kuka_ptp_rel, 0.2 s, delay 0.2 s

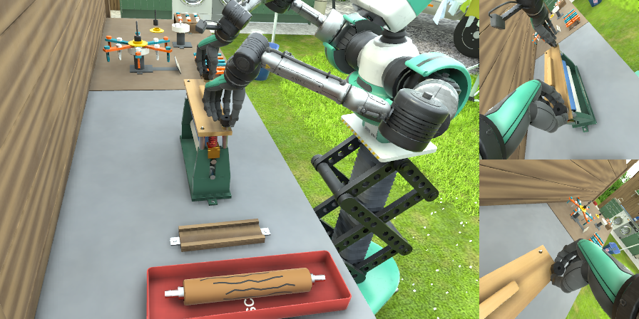R joints 128 25 -109 87 85 -104 118, 560 -143 239, 0 1 -100, 44 -90 -1, 24, tips 15 28 124, 21 67 125, 4 67 125, -13 63 122, -28 66 109. L joints 111 48 -88 83 120 -73 -41, 553 155 240, 1 1 -100, -25 97 1, 22, tips 17 -29 124, 22 -65 126, 4 -67 126, -13 -61 122, -28 -63 110. Torso joints 222. Base. Camera 741 958 664, -23 -80 -55, -97 22 8

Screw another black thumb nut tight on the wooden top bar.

R: PTP_REL {A1 0.50, A2 -1.15, A3 -1.39, A4 -1.17, A5 1.91, A6 -0.14, A7 1.30}
R: GRIP(23.6)
R: SET_thumb({thumb_x -1.9, thumb_y -10.4, thumb_z 2.7})
R: SET_index({index_x -0.2, index_y 5.7, index_z 1.4})
R: SET_middle({middle_x -0.1, middle_y 3.1, middle_z 1.0})
L: PTP_REL {A1 -0.32, A2 -0.31, A3 0.44, A4 -0.65, A5 0.32, A6 -1.24, A7 -1.81}
L: GRIP(21.1)
L: SET_thumb({thumb_x 2.9, thumb_y 10.0, thumb_z 2.3})
L: SET_index({index_x 0.4, index_y -5.7, index_z 1.6})
L: SET_middle({middle_x -0.2, middle_y -4.2, middle_z 1.7})
